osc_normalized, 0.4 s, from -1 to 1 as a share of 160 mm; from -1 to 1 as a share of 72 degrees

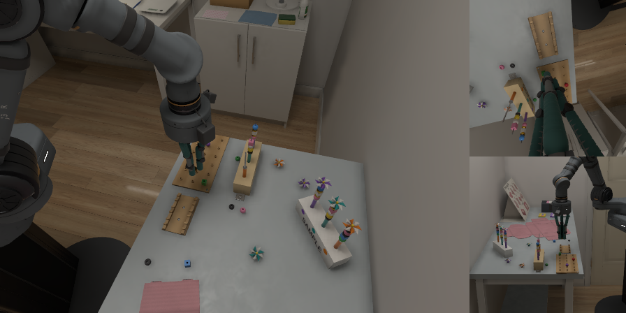R 511 41 112, -2 0 -100, -100 -9 2, 13. Base. Camera 536 -385 647, 12 63 -77, 99 -17 1

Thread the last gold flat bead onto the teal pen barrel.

[0.536, 0.129, 0.302, 0.006, -0.001, 0.005, 1.00, 0.000, 0.000, 0.000]
